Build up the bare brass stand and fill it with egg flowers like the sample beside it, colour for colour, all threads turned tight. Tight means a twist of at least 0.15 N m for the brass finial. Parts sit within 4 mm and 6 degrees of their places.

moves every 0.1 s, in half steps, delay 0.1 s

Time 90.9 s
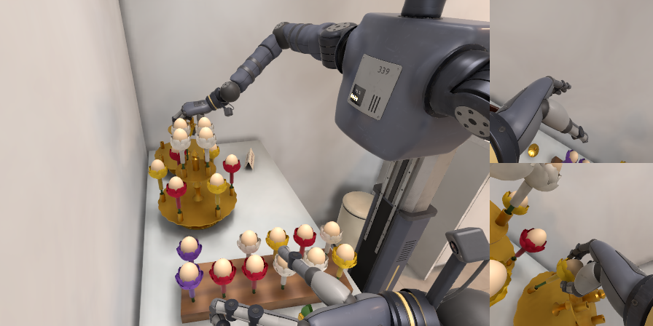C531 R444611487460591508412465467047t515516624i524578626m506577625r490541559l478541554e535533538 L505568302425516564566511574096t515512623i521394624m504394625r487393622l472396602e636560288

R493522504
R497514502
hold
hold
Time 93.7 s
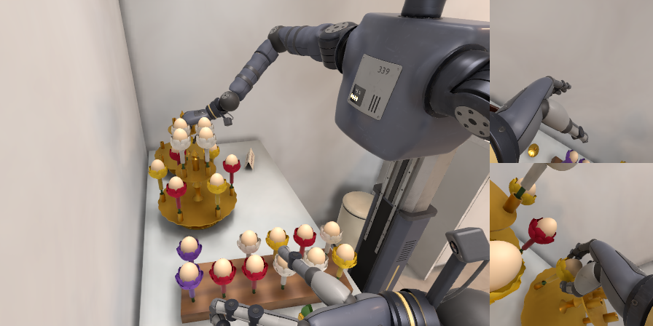C531 R444620487460591509412465467049t516515624i524580625m506578625r490541559l478541554e531536536 L505568302425516564566511574096t515512623i521394624m504394625r487393622l472396602e636560288

Rt500487500i500512500m500514500r500501503
Rm500511500r500500504l501498503
Rr500500502l501498503
Ri499501500m500501500r500500502l501499503
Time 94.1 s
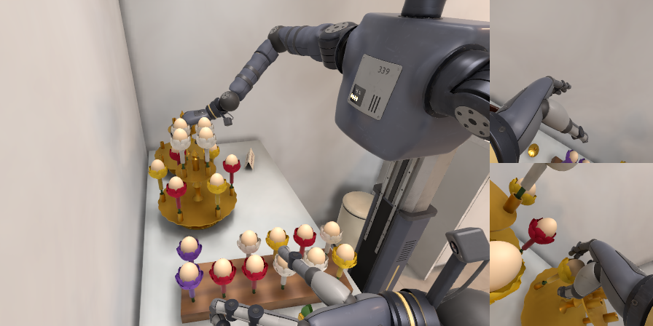C531 R444620487460591508412465467076t515502625i524592625m506592625r490542562l478541556e531536536 L505568302425516564566511574096t515512623i521394624m504394625r487393622l472396602e636560288

Rr500500502
R500496500l500500502
R500478500r500499501
R500454500r500499501
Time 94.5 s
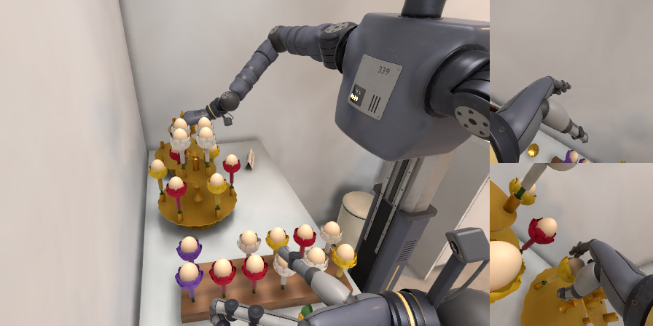C531 R444620487460591509412465467078t515500624i524593625m506593625r490542565l479540559e531536536 L505568302425516564566511574096t515512623i521394624m504394625r487393622l472396602e636560288

R501430495499498498500
R502414485499494498500
R505406465499490498500
R508408447499490498500
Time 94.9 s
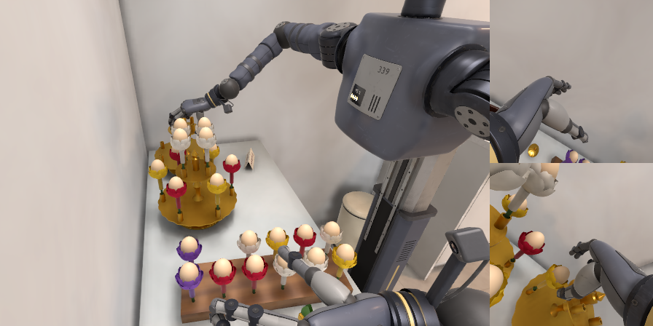C531 R444609487461592508412465467078t515500624i523593625m506593625r490541566l478539560e537532539 L505568302425516564566511574096t515512623i521394624m504394625r487393622l472396602e636560288

R510416431499488498500
R510424422499488498500
R512432414498488497500
R514440410498486497500
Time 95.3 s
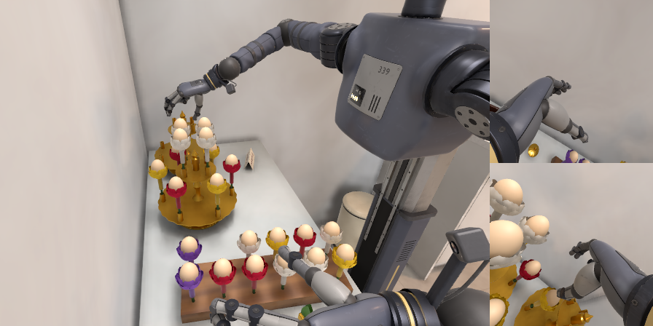C531 R446587472461592503415466459078t515500624i523593625m506593625r490541566l478539560e537530539 L505568302425516564566511574096t515512623i521394624m504394625r487393622l472396602e636560288

R516448405501486497500e446494476 Le500500500
R515456400501486497500e436490470
R518464397498486497500e432490464
R521476394498486497500
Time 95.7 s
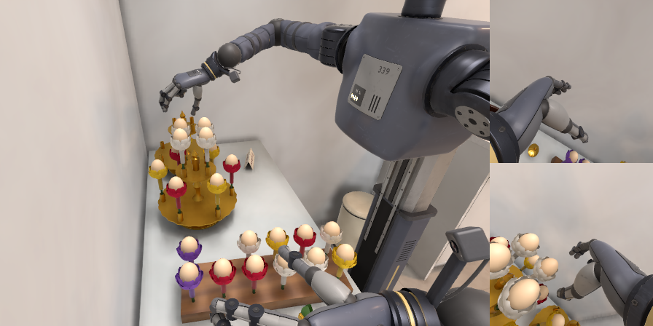C531 R449576451463593499419468451078t515500624i523593625m506593625r490541566l478539560e526530534 L505568302425516564566511574096t515512623i521394624m504394625r487393622l472396602e636560288

R523486393499484498500
R526496394498484497500
R528508395498484497500
R531516396498484497500e433502430
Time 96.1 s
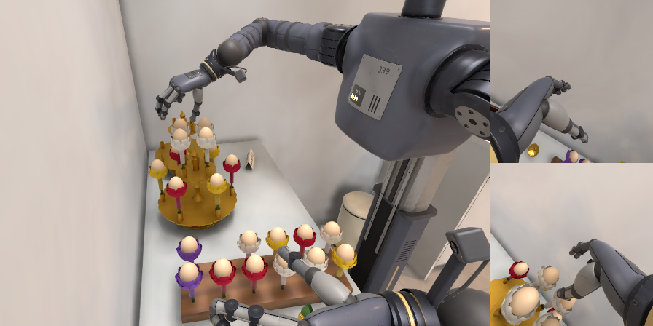C531 R454572428466594494425469442078t515500624i523593625m506593625r490541566l478539560e511529523 L505568302425516564566511574096t515512623i521394624m504394625r487393622l472396602e636560288

R535526398498484497500
R538532403501484497500
R541542408501484497500
R542548410498484497500e458526425
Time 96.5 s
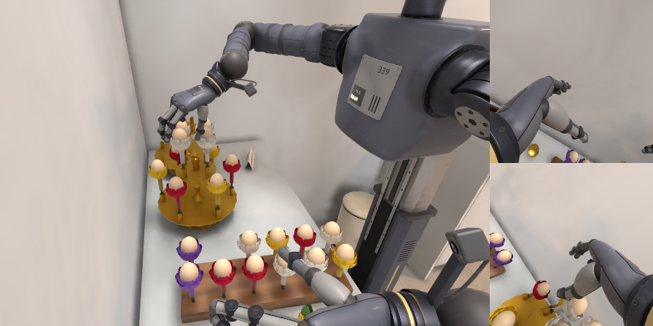C531 R462578406469595490431471433078t515500624i523593625m506593625r490541566l478539560e497531508 L505568302425516564566510574096t515512623i521394624m504394625r487393622l472396602e636560288

R542554415498484497500
R545554415499484498500
R547558419501486497500
R547558419501488497500
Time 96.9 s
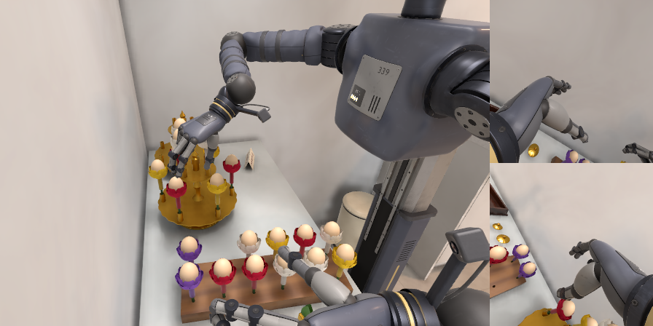C531 R471589387473595486439472426078t515500624i523593625m506593625r490541566l478539560e489539491 L505568302425516564566510574096t515512623i521394624m504394625r487393622l472396602e636560288

R545558420499488498500e488544421
R546560421499486498500e494540422
R546564424499486498500e502546425
R544566430501488497500e508550430
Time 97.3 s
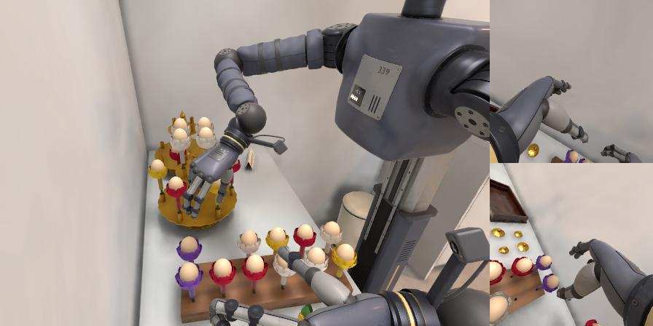C531 R480600371475596485445473421078t515500624i523593625m506593625r490541566l478539560e486548474 L505568302425516564566510574096t515512623i521394624m504394625r487393622l472396602e636560288

R535566442501490497500e512546442
R527562456499490498500e512540458
R517552474499492498500e512532477
R507540489499496498500e510524489
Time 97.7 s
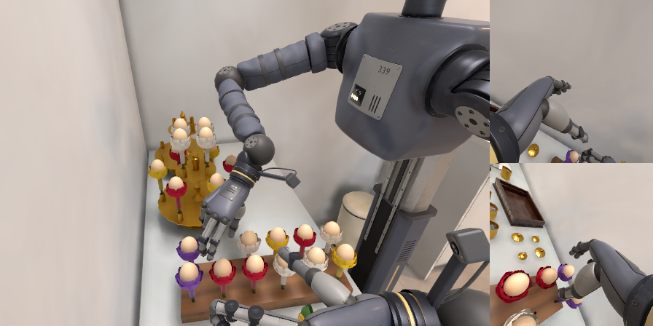C531 R489616356479596483453475416078t515500624i523593625m506593625r490541566l478539560e488558461 L505568302425516564566511574096t515512623i521394624m504394625r487393622l472396602e636560288

R503522498e505512497
R501508502
R500500500
hold
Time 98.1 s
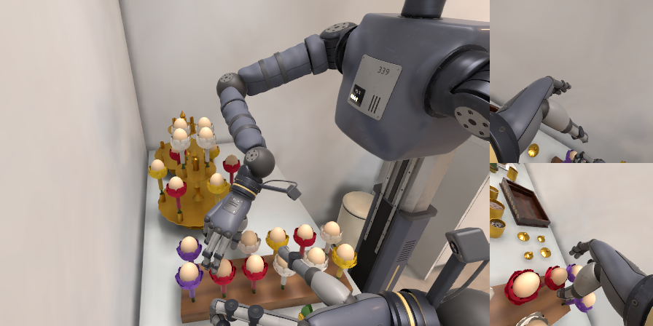C531 R490622354480596482454475415078t515500624i523593625m506593625r490541566l478539560e489561459 L505568302425516564566511574096t515512623i521394624m504394625r487393622l472396602e636560288

hold
R500500500500498500500
R498510501t500505500i500495500m500495500
R498530504
R499546503498500501500t500505500m500495500
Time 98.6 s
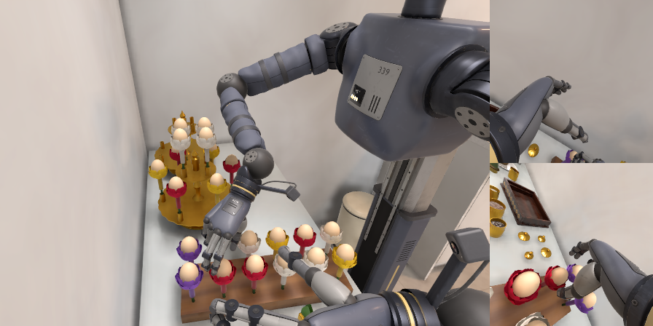C531 R490623354480596482455475415074t516502624i523591625m506591625r490541566l478539560e489562459 L505568302425516564566511574096t515512623i521394624m504394625r487393622l472396602e636560288

R498550501t499505500i500495500m500495500
R500542500t499505500i500495500m500495500
R500532500t500505500i500495500m500495500
R500520500t500504500i500495500m500495500e504506495
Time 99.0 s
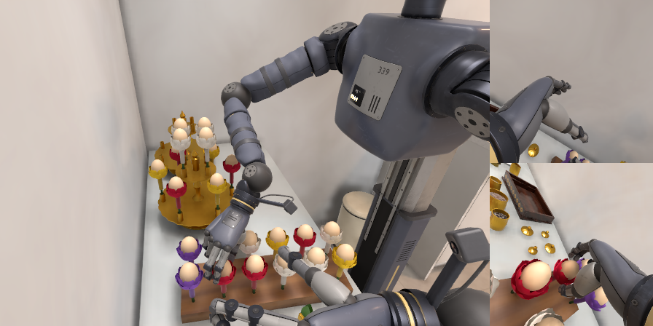C531 R490633354480596481455474415062t515508624i523585625m506585625r490541566l478539560e493568460 L505568302425516564566511574096t515512623i521394624m504394625r487393622l472396602e636560288

R500510500t500504500i500495500m500495500
R500504500t500504500i500495500m500495500
Rt500499500i501500500m500495500
Rt500503500i500499500m500499500l501500499
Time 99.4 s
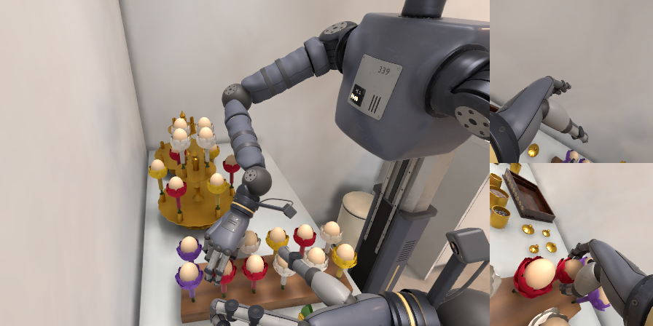C531 R490635354480596481455474415054t515511624i523581625m506580625r490541566l478539560e493569459 L505568302425516564566511574096t515512623i521394624m504394625r487393622l472396602e636560288

Rt501506500i500498500m500498500r500500497l501500497
hold
Rt500506500i500497500m500497499r500500497
Ri500496500m500496499r500500497l500500498
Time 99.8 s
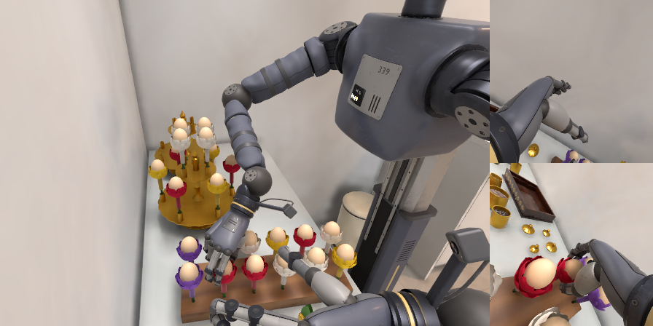C531 R490635354480596481455474415052t515513625i524580626m506580625r490540563l479539557e493569459 L505568302425516564566511574096t515512623i521394624m504394625r487393622l472396602e636560288

Rt500506499l500500498
Rr500501497l500501498
Rl500501498
hold
R500488500
R500468500
R499444503500502500500
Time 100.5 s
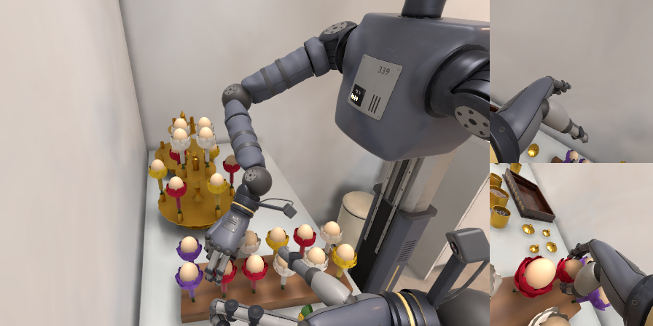C531 R490635354480596481455474415051t515513624i524579626m506579625r490541559l478540554e493569459 L505568302425516564566511574096t515512623i521394624m504394625r487393622l472396602e636560288

R499422505500504500500e478456506
R491408517500508500500e476446514
R484404532500514500500e477444528
R477408551502516499500
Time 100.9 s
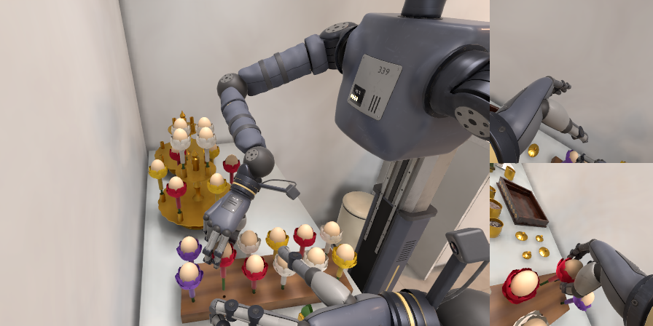C531 R489619356479596482452474416050t515514624i524579626m506579625r490541559l478540554e489560461 L505568302425516564566510574096t515512623i521394624m504394625r487393622l472396602e636560288

R468414561502516499500
R461422567500518500500
R457428569500518500500t500506500i499497500m500496500e495448563
R450434569500518500500e500448563
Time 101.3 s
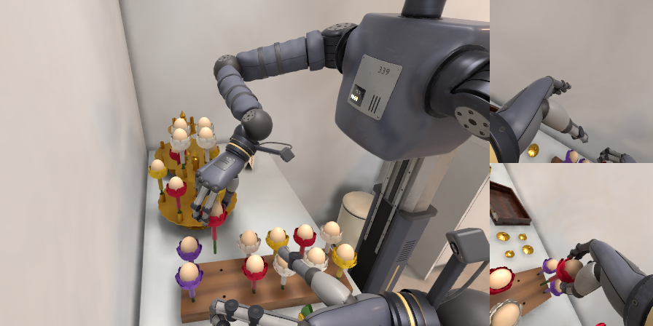C531 R484603366477596484443474422050t515514624i524579626m506578625r490541559l478540554e486550473 L505568302425516564566511574096t515512623i521394624m504394625r487393622l472396602e636560288

R446438569500518500500e505450564
R441442570502518499500
R437444570502518499500
R435450571500518500500
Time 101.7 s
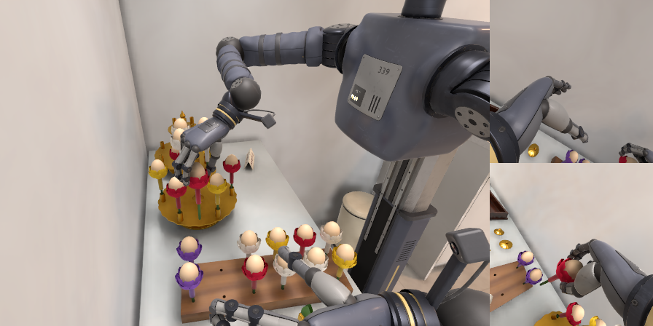C531 R471587384475596488432474432049t515514624i523578626m506577626r490541559l478540554e487539487 L505568302425516564566511574096t515512623i521394624m504394625r487393622l472396602e636560288

R433454572500520500500
R433458575500520500500e524472556
R432464577500520500500e525476550
R434472581501520502500e527480549
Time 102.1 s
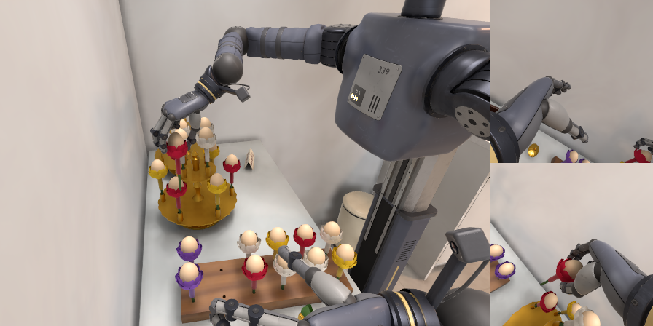C531 R457577400474596491423474442048t515514624i523578626m506577626r490541559l478540554e492533499 L505568302425516564566510574096t515512623i521394624m504394625r487393622l472396602e636560288

R437480586501522502500e530486550
R442486590500522500500e532492551
R447496594500522500500e535498547
R453504597500520500500e536500546
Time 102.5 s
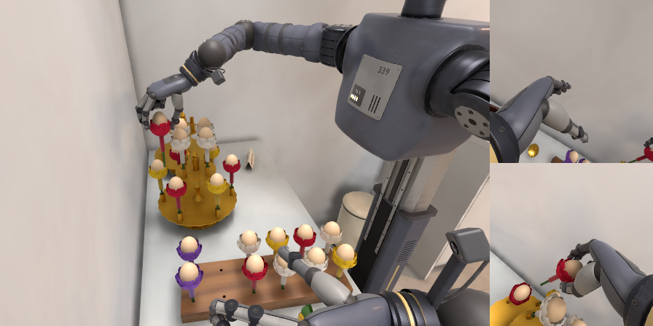C531 R443572418473596496415474455048t515515624i523578626m506577626r490541559l478540554e498530510 L505568302425516564566511574096t515512623i521394624m504394625r487393622l472396602e636560288

R459510599500520500500e538500545
R464520600500520500500
R466524599501520502500t500506499i501496499m500496499
R467530598503518501500
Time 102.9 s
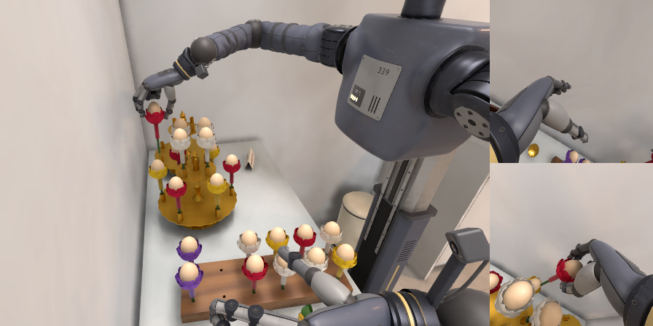C531 R434574440473596499409474469048t515515624i523578626m506577626r490541559l478540554e507530520 L505568302425516564566511574096t515512623i521394624m504394625r487393622l472396602e636560288

R467534598500518500500
R469538597500518500500
R468540595500518500500
R469544593500516500500e521502516
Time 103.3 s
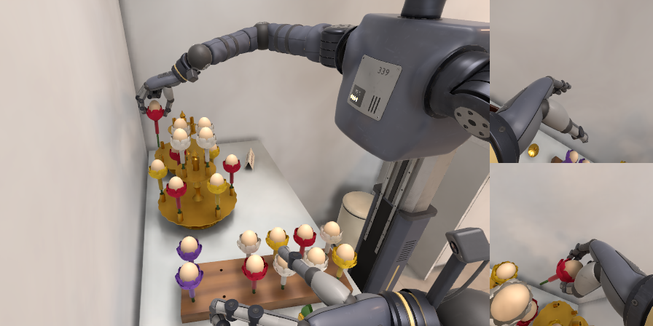C531 R427582461473596504405474481047t515515624i524576625m506576625r490541559l478540554e515533527 L505568302425516564566511574096t515512623i521394624m504394625r487393622l472396602e636560288

R468548591501516502500e516502511
R469552588501516502500e511508507
R470558583500516500500e503514501
R472560575500514500500e495512496
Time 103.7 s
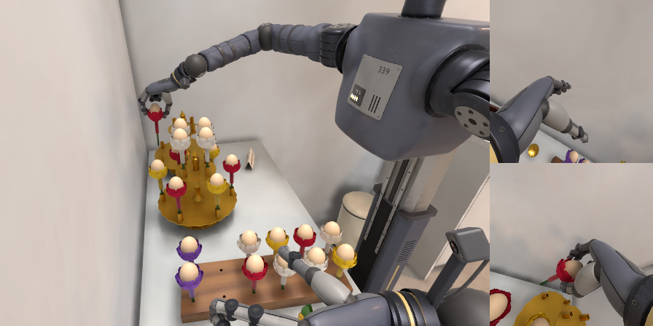C531 R420592481473596507404474493046t515515624i524576625m506576625r490541559l478540554e518534529 L505568302425516564566511574096t515512623i521394624m504394625r487393622l472396602e636560288

R477558560500514500500
R484552540500512500500
R492544521501508502500
R498530508501506502500
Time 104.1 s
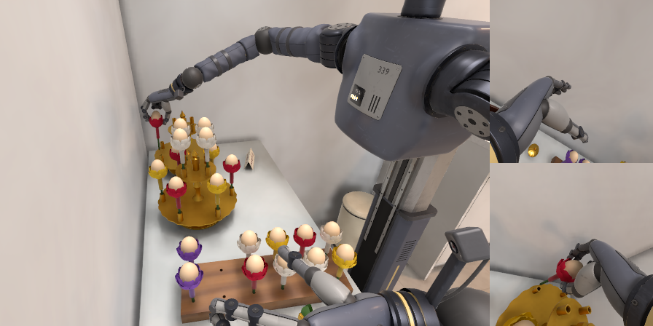C531 R415605495475596509403474503046t515515624i524576625m506576625r490541559l478540554e517537528 L505568302425516564566511574096t515512623i521394624m504394625r487393622l472396602e636560288

R501512502
R500502500
hold
hold
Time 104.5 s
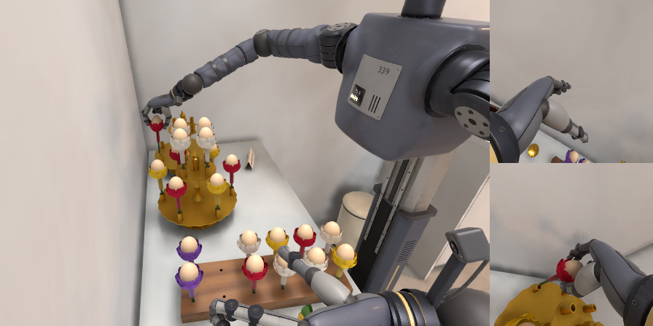C531 R415609496474596510404473505046t515515624i524576625m506576625r490541559l478540554e516538527 L505568302425516564566511574096t515512623i521394624m504394625r487393622l472396602e636560288

R504506495505500497500
R507512491509500495500
R501516495507500496500
R497518502
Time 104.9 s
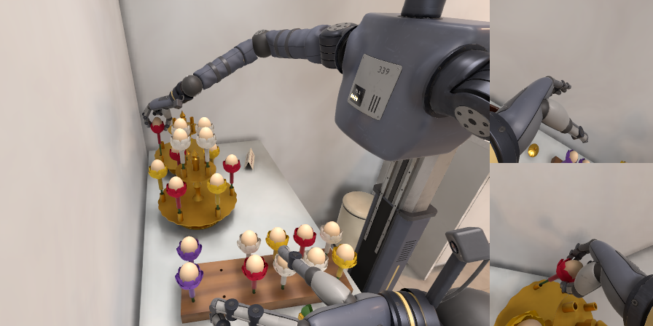C531 R415610495476596513403475504046t515515624i524576625m506576625r490541559l478540554e515539526 L505568302425516564566511574096t515512623i521394624m504394625r487393622l472396602e636560288

R494520506
R496522505
hold
R500504500
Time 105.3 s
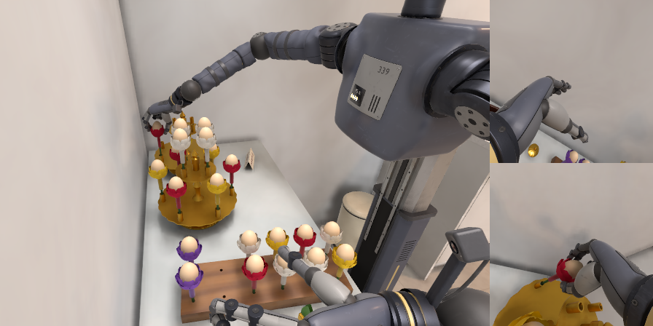C531 R414615496477596515403476504045t515515624i524576625m506576625r490541559l478540554e513541525 L505568302425516564566511574096t515512623i521394624m504394625r487393622l472396602e636560288

Rt501506500i499498500
hold
R500500500
R502510499
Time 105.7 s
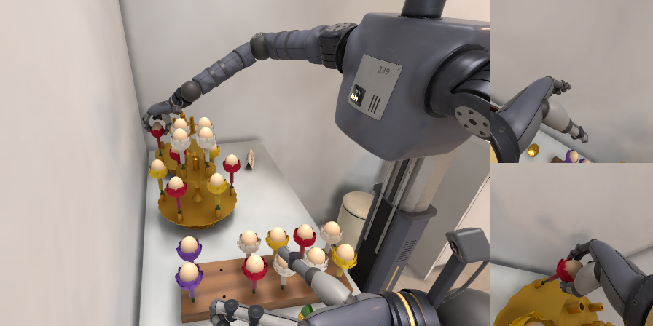C531 R414616496477596515403476504045t515516624i524576625m506576625r490541559l478540554e513541525 L505568302425516564566511574096t515512623i521394624m504394625r487393622l472396602e636560288

R502520499
R502520496
R502514496
R502508499
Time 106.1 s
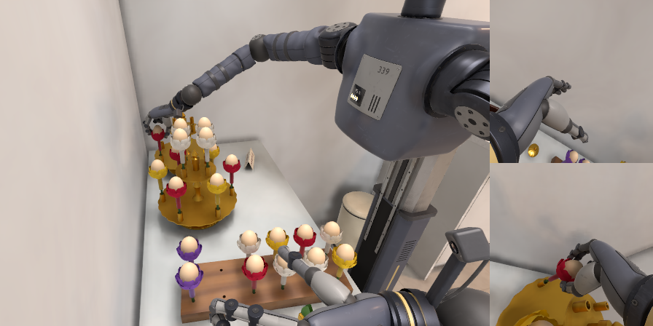C531 R415619496477596515403476504045t516516624i524576625m506576625r490541559l478540554e513542524 L505568302425516564566511574096t515512623i521394624m504394625r487393622l472396602e636560288

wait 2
Rt500504500i500498500m500498500
Rt500501500i500499500m500499500
Rt500499500i500501500m500501500
Rt500498500i500502500m500502500
Rt500497500i500504500m500504500
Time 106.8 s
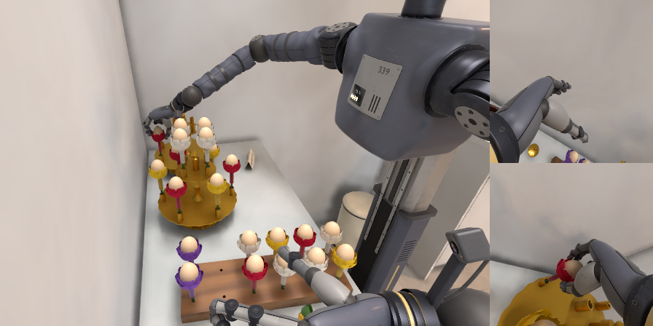C531 R415620496477596515403476504046t515515624i524576625m506576625r490541559l478540554e513543524 L505568302425516564566511574096t515512623i521394624m504394625r487393622l472396602e636560288

Rt500496500i500505500m500505500
Rt500489500i500512500m500512500r500500502l500500502
Rt500487500i500513500m500514500l500500503
Rt500490500
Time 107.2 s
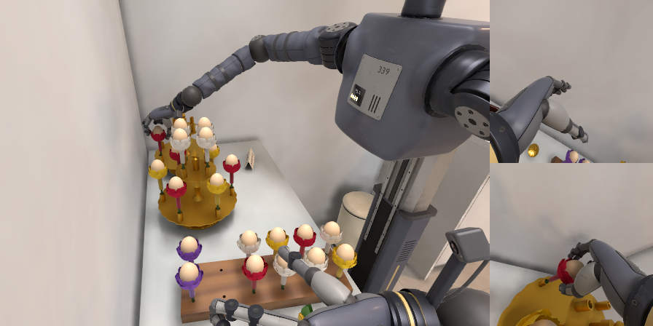C531 R415620496477596515403476504063t515508625i524586626m507585625r490541560l478540555e513543524 L505568302425516564566511574096t515512623i521394624m504394625r487393622l472396602e636560288

Rr500500502
Rr500500502l500500502
Rr500500502
R500496500r500500502
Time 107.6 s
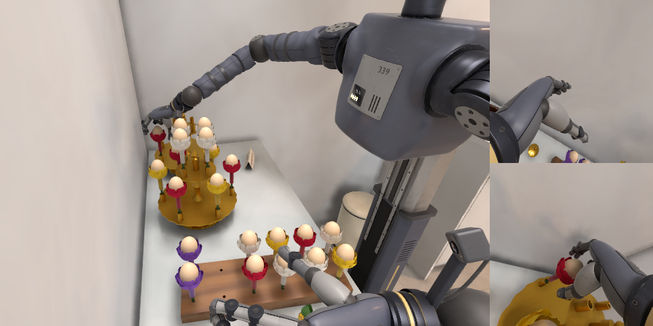C531 R415620496477596515403476504078t515500624i524593625m507593625r490541563l478540558e513543524 L505568302425516564566511574096t515512623i521394624m504394625r487393622l472396602e636560288

R500478500r500500502
R502456499500498500500l501499501
R504440495500496500500
R511432487499492498500r500499501
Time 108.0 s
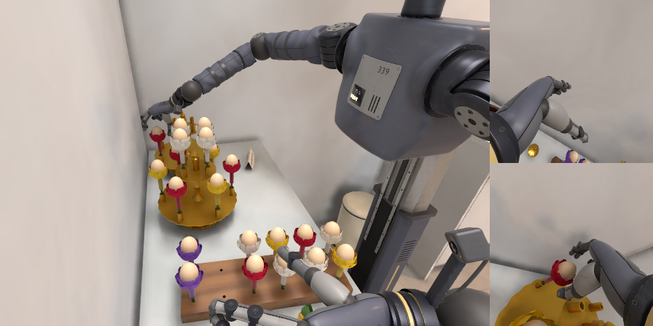C531 R415614495477596514403476503078t515500624i524593625m507593625r490541565l478540559e514541525 L505568302425516564566511574096t515512623i521394624m504394625r487393622l472396602e636560288

R527428470499488498500
R541428452500486500500
R551432437500484500500e523474519
R555436428498484501500
